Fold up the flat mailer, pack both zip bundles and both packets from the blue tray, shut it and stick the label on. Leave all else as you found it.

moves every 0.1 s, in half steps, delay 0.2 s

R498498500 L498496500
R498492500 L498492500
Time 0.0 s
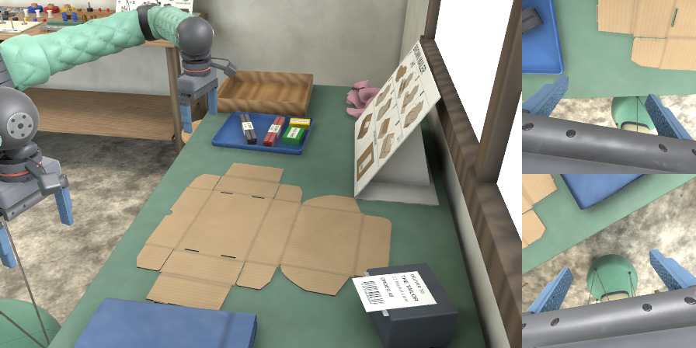C530 R410628411500600500457500410110e326592320 L462634540500600500457500410110e411597654

R496480499e505486503 L496478499e507482493
R496462499e505472503 L496462499e507468493
R496450499e505464503 L496448499e510460492
R498456500e507468504 L496454499e510464492
R498464500e508470502 L498462498e509466494
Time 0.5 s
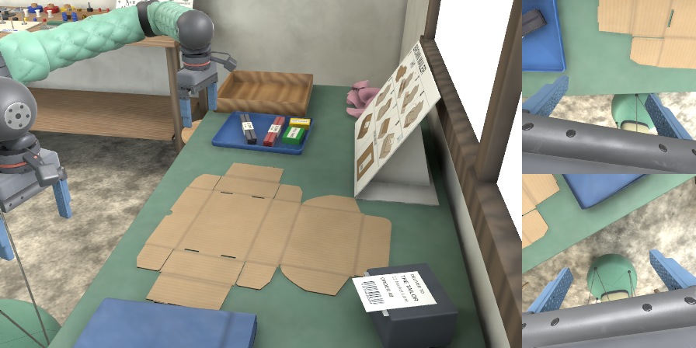C530 R410621412500600500457500410110e326586320 L462627540500600500457500410110e411591654

R498462498e506468501 L498460498e507462493
R498456498e506464501 L498456500e507458493
R496454499e506462501 L496454499e507458493
R496458499e506460501 L496456499e507456493
R498470500e506468501 L498468500e507460495
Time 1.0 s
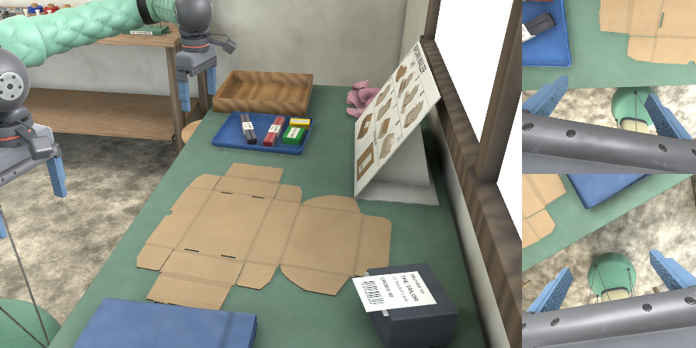C530 R411611411500600500457500410110e326576320 L462617540500600500457500410110e411581654

R498486500
hold
hold
hold
hold
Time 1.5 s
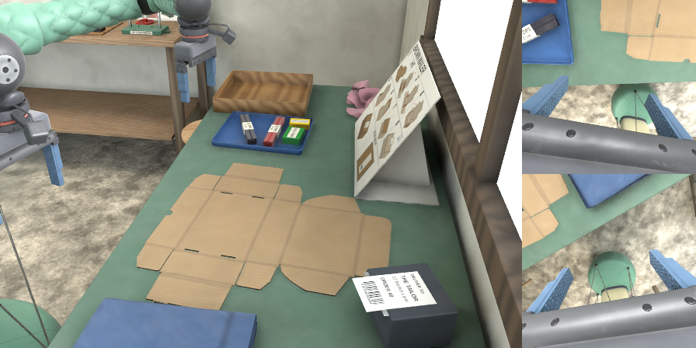C530 R411608411499600500457500410110e326572320 L462614540500600500457500410110e411577654

B501502501
L496496499 B503509508
B508522519
L501500504 B512534530
B516543537
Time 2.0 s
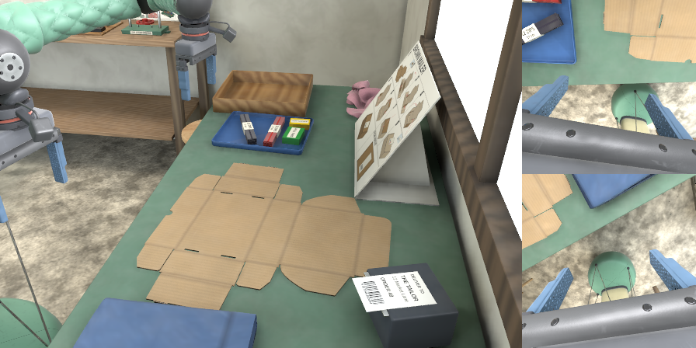C530 R415608417500600501459501409110e334572325 L463613547500600501459501409110e410577661

B517548542
B516547541
B514542537
B511532528
B506518514
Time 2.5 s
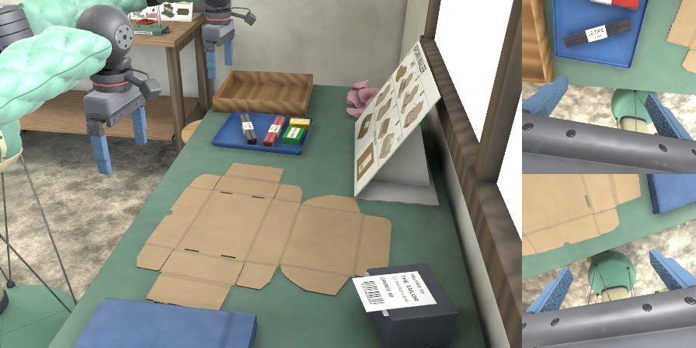C530 R444608456499600499472499404110e374571351 L474614591499600499472499404110e404577694

hold
hold
hold
hold
hold
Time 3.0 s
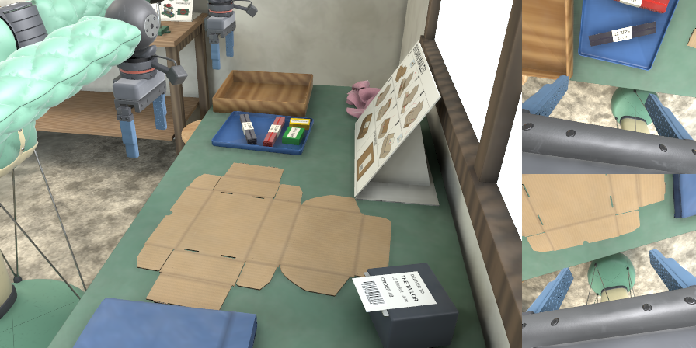C530 R446607461500600500474500403110e379571354 L473612597500600500475501403110e402576700

hold
hold
hold
hold
hold
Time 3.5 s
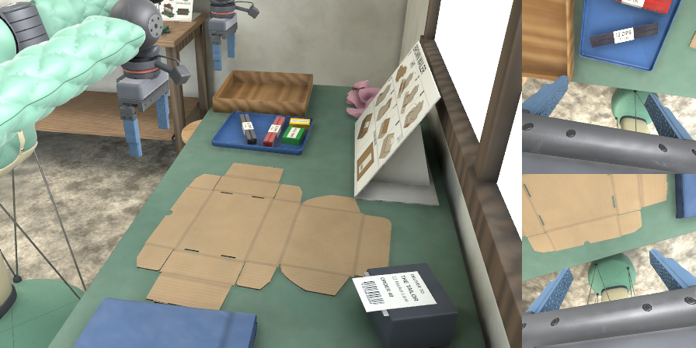C530 R448607462499600500474500403110e379571355 L474614598500600500475500403110e402576701

L496498499
R498500502
R497502505504504501500 L498500500
R496502509508508502500
R497502514511512504500e520510512
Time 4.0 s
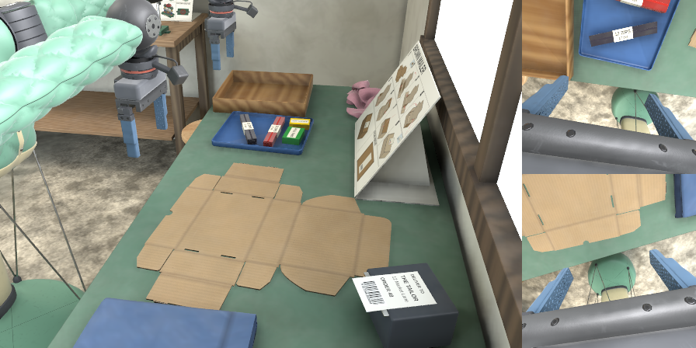C530 R447608462499600501474500404110e379572355 L474613598500600500474500403110e402576701

R496502518515514505500e520506514
R497502524519518508500e518506512
R496502530522522511500e520514512
R497498536526528513500e520514512
R498496538529532516500e516514509
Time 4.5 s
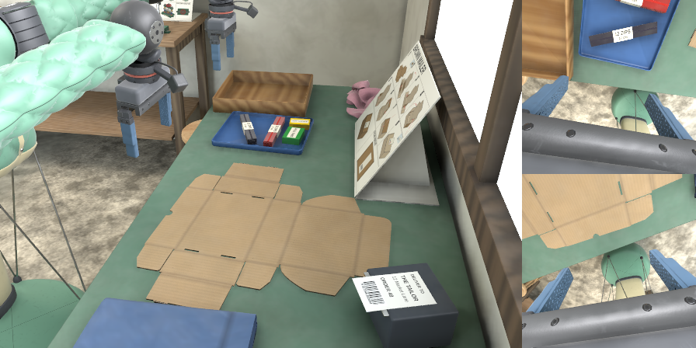C530 R447608468495599515460512409110e379573354 L474613598500600500474500403110e402576701

R500492541531536518500e516516509
R503486546535540521500e516518509
R505482548538544526500e518520512
R511474549540550533500e515518509
R517466546542552537500e513520507
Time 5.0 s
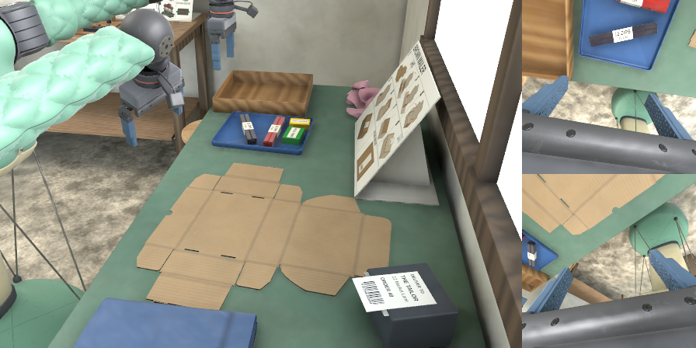C530 R448606480488589545430524433110e378575353 L474614598500600500474500403110e402576701

R526458544545556542500e513524507
R533452539545558548500e513522507
R544446533546562554500e513520507
R554442525549562561500e513526507
R567436513551562563500e513526507
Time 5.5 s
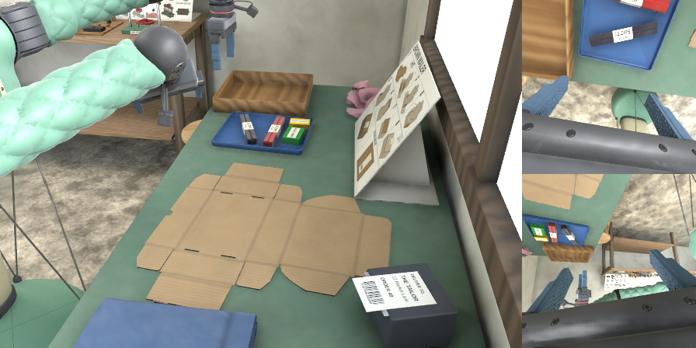C530 R456595491491559580401505484110e375578352 L474614598500600500474500403110e402576701

R580436500553564570500e515526509
R591436484554564574500e515526509
R603444466559564581500e513530507 Le511508494
R613448447563562584500e513528507
R618462430567560585500e513526507
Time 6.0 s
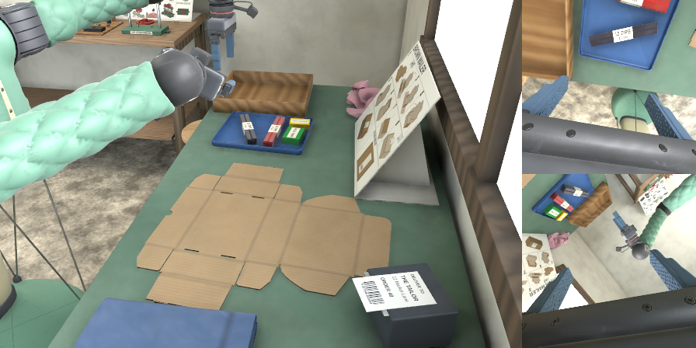C530 R478580489518518597423441525110e373582350 L474613598500600500474500403110e402577701

R625472417570560588500e516524509
R625484407571560584500
R624490402570558577500
R615498405567556571500
R607502415563554564500
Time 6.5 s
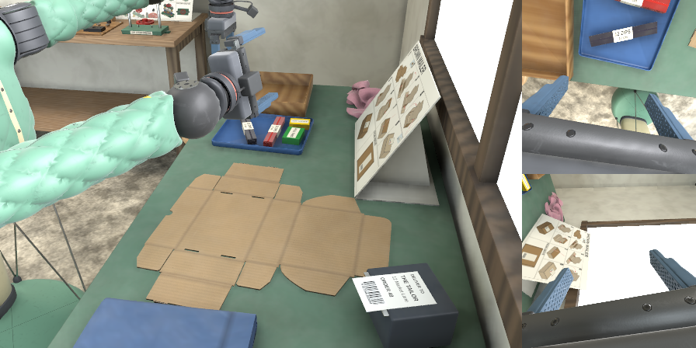C530 R510574469562493578494400496110e372586349 L474613598500600500474500403110e402577701

R595504431556552554500
R587508444549550549500e561512541
R573514460542546547500e566510546
R561520471538542546500e571502551
R547528479533540547500e571500553 Le514506491
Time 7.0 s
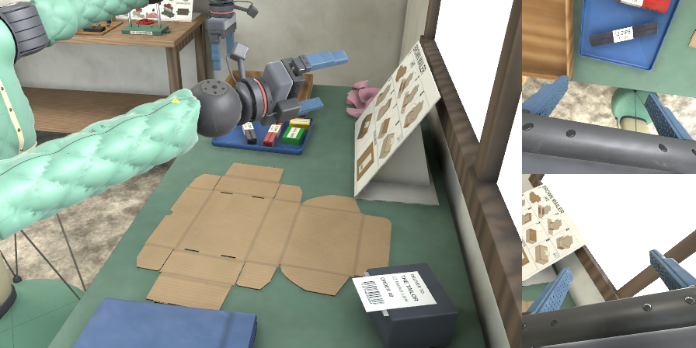C530 R534576451591502541526421445110e379587354 L474613598500600500474500403110e402576701

R536530483529538547500e567494552
R521536486529538549500e567496554
R512546482527538550500e561498551
R502550480527536550500e559496551
R493554476525536550500e554498547
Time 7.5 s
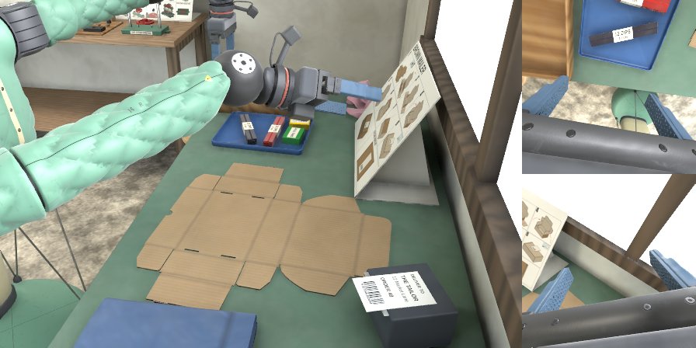C530 R543585447593535513529454416110e390585362 L474614598500600500474500403110e402576701

R485556473525536550500
R478564469527538550500
R474568468527540550500
R467572469525542550500
R465570473523540547500e544508544
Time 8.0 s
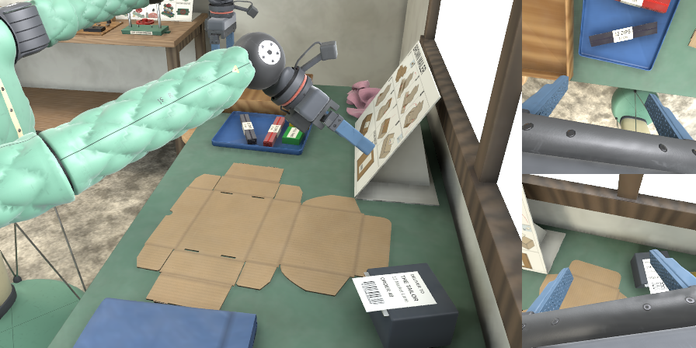C530 R540601440571571499512486402110e396585368 L474614598500600500474500403110e402576701

R460568474523540547500
R457562479522540545500
R456556485518538542500
R460548488513534539500e538510542
R462538488511530535500
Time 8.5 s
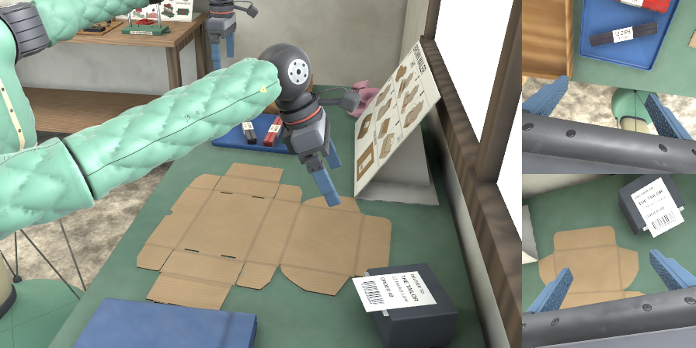C530 R530618434536593496479504402110e401587372 L474614598500600500474500403110e402577701

R463532493510528533500
R467528493507522528500
R472520496505518524500
R476514495504516519500
R480510498503512515500
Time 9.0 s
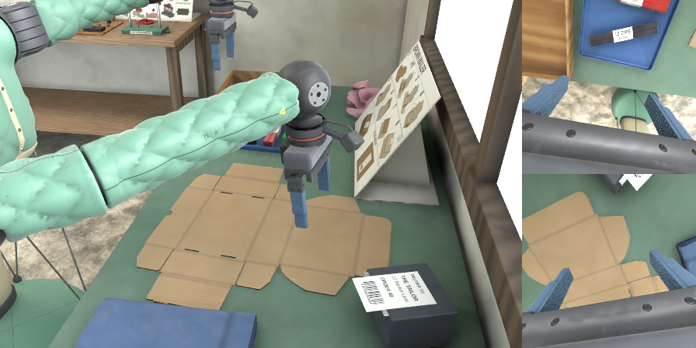C530 R522627433508600498456502410110e403589375 L474614598500600500474500403110e402576701

R484506497502508511500
R490504498501504506500
hold
hold
hold
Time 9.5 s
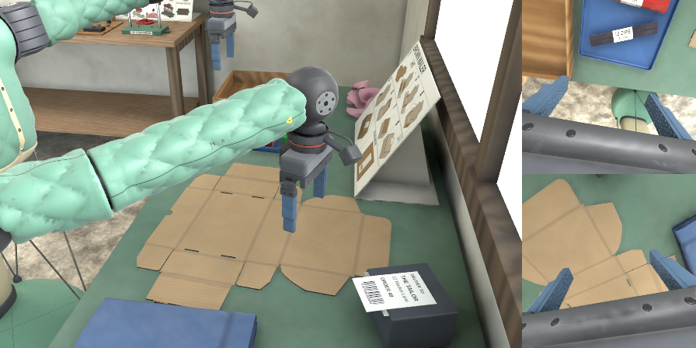C530 R519628433500600500450500413110e404590376 L474614598500600500474500403110e402576701

hold
hold
R496498499
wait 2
R496498497
hold
R498500498500502500486 L497498495
R509516496e528508534 L497504475499500496500
R524534493500500500461e536514544 L494510448498500491500
R541556488e542528555 L494518419497500485500
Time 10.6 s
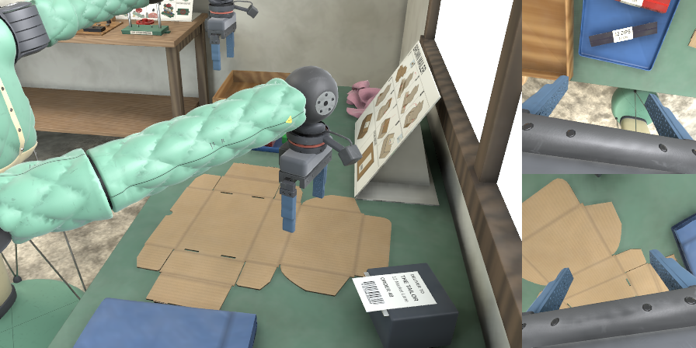C530 R519628432500600500450500414104e404590376 L474614598500600500475500403110e403576700

R554572484502500498471e550534565 L492522396495500483496
R559580481 L493524384494500478500
R557576481500500498484 L491526382494500478495
R546562487 L491524384494502478500e575496442
R533544490 L489524384494502480500
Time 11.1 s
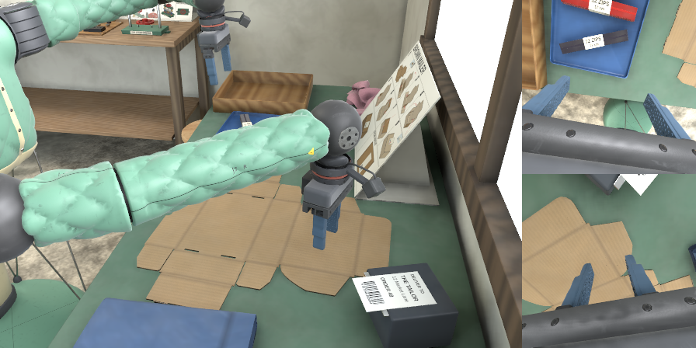C530 R532645429500600501450500414036e411596385 L473619574514599496475500403105e417575690

R518522493 L489522382494500480500
L489524382494500480500
L491522382494500478500e580512416
L491524384494500478496e575508411
L491524384494500478500
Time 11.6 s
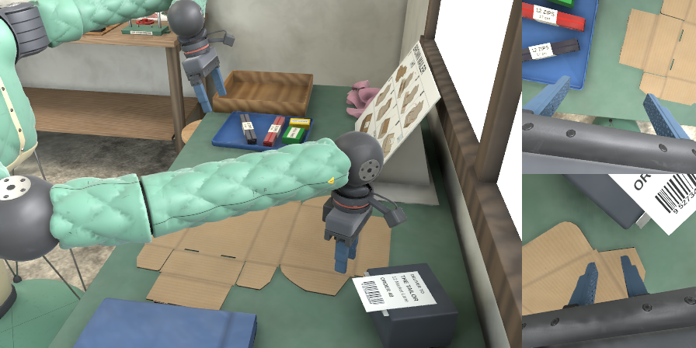C530 R538653427500600500450500413034e414598389 L471626545531595492474500403105e437574671

L490526386494502480495
L491522382494502480500
L490524386494500478500e563526390
L489524384494500478500e558524383
L489522384494500478497e551524388
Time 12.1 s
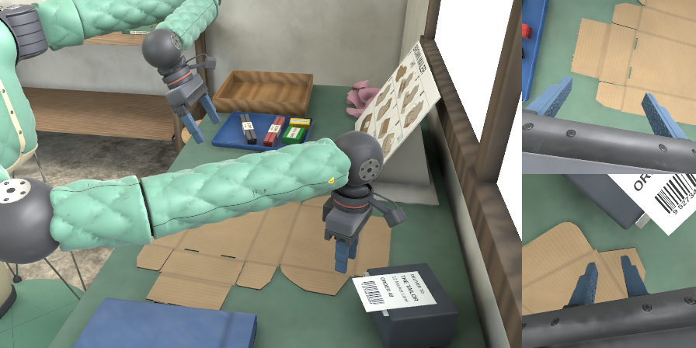C530 R538653427500600500450500413034e414599389 L469633516548587487474500403100e456576643

L489524384494502478500e544532384
L490524386496500481500e537536385
L491534394495500483500e529542394
L490548408495500483500e522548409
L495556446e510550451
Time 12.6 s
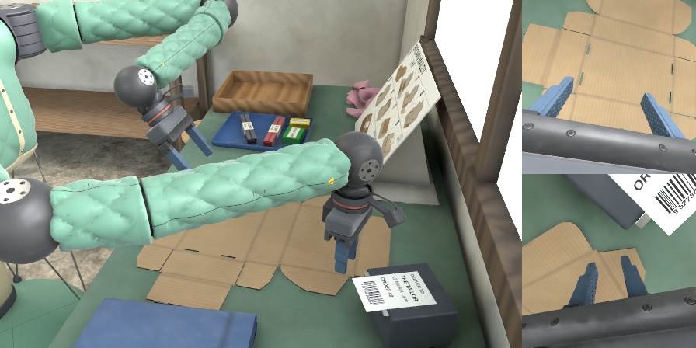C530 R538653427500600500450500413034e414598389 L467639486562576484474500403097e467580610

L496552479e503544486
L496538499
hold
hold
hold
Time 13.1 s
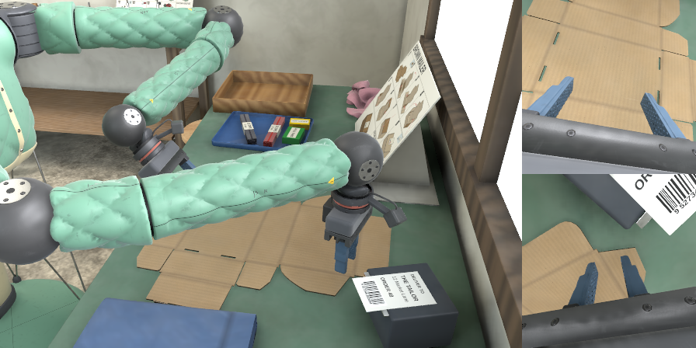C530 R538653428500600500450500413034e414598389 L466651477567572482474500403097e468587602

hold
hold
hold
hold
L496498499
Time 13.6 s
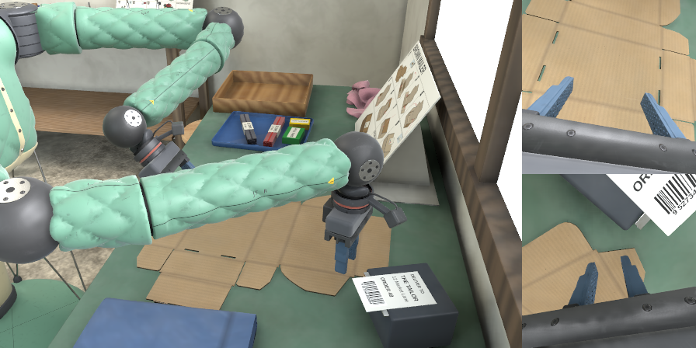C530 R538653427500600500450500413034e414598389 L466651477567572482474500403097e468587602

hold
L496500497
hold
L496508497
L496526497
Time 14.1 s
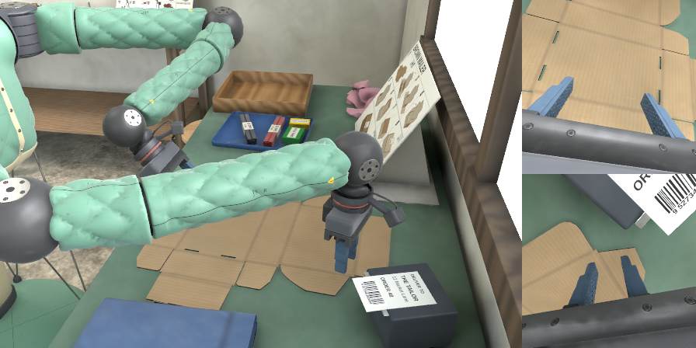C530 R538653427500600500450500413034e414598389 L466651477567572482474500403097e468587602

L496544499
L498550500e497538505
L498546500e497534505
L496538497e497528504
L493526505
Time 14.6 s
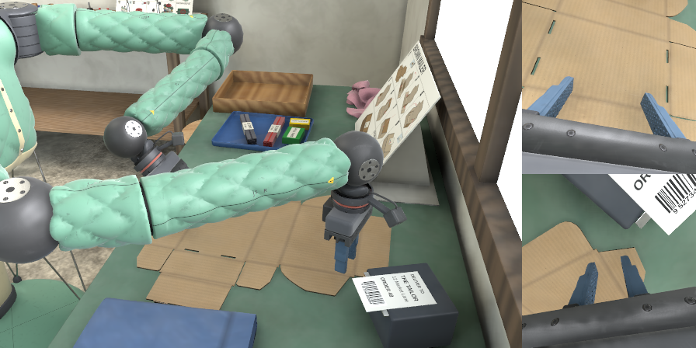C530 R538653427500600500450500413034e414598389 L466659477567572482474500403097e468593601

L489520522
L484520538
L482520547
L484520538
L492520519
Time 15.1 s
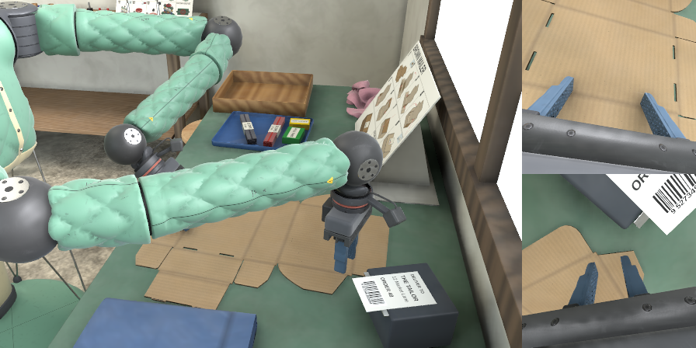C530 R538653427500600500450500413034e414598390 L464661481569570481473500404097e468594606

L495520503e498512510
Le498510508
hold
L498520502501498504500
hold
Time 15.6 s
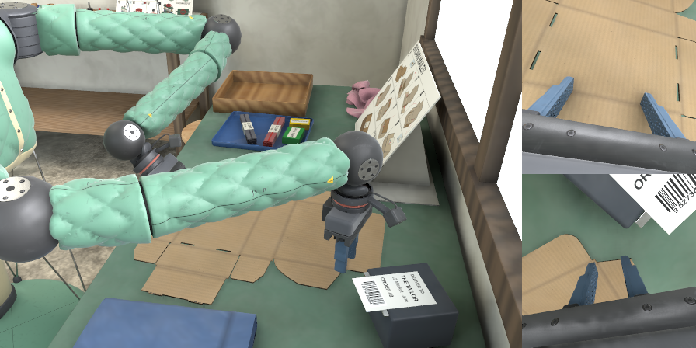C530 R538653427500600500450500413034e414598390 L464661484568570481473500404096e467594608

hold
R495516493
R494534489500502500500
R493544484
R495536487500502500500
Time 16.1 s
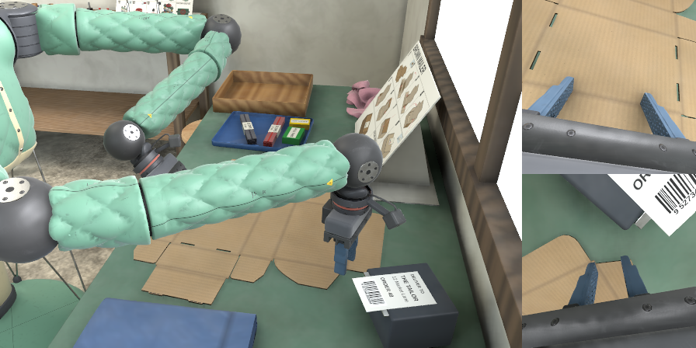C530 R538658426500600500449500414034e414600389 L464661484569570481473500404096e467594608

R496528491
R496522497
R496518499
R498516500
R498510500
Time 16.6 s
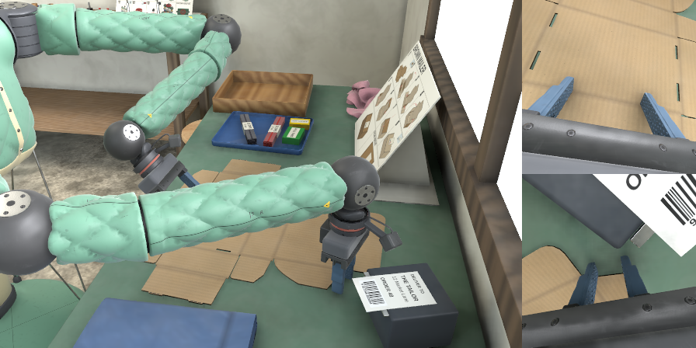C530 R537664425500600500449500414034e413604389 L464661484569570481473500404096e467594608

hold
hold
R492506509
R487504514e517508526
R487502514e517504526
R490500508
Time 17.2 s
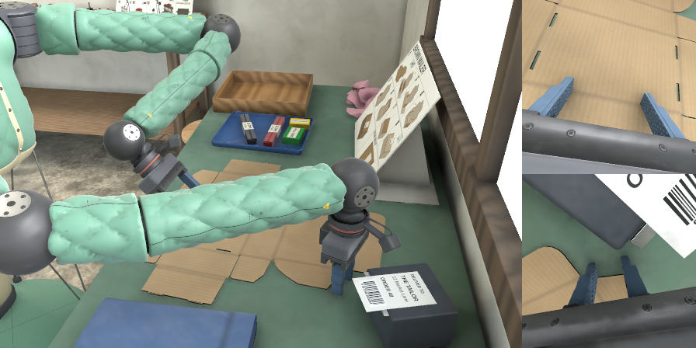C530 R537664425500600500449500414034e413604389 L464661484569570481473500404096e467594608

R493492505502500500500
R493484505507500497500
R493482505514498493500
R493490505520498490500
R493496505522502490500
